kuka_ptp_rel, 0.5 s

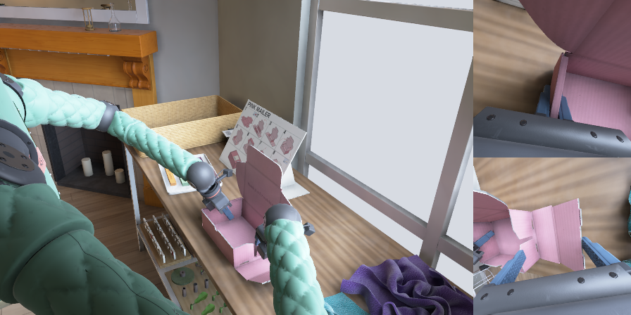R joints 48 55 -69 120 66 -63 59, 641 -164 79, 16 40 -90, 6 -91 -40, 109. L joints 55 47 -86 118 31 -75 77, 683 149 21, 48 -1 -88, -2 -100 0, 9. Torso joints 721. Base. Camera 157 -824 796, 44 78 -45, 87 -50 0

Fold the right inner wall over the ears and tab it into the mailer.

R: PTP_REL {A1 1.41, A2 -2.88, A3 -0.07, A4 6.88, A5 -15.24, A6 -3.02, A7 8.75}
R: GRIP(84.7)
L: PTP_REL {A1 0.07, A2 -0.04, A3 0.03, A4 0.02, A5 0.11, A6 -0.10, A7 -0.03}
L: GRIP(7.5)
SET_torso({t1 -0.8})
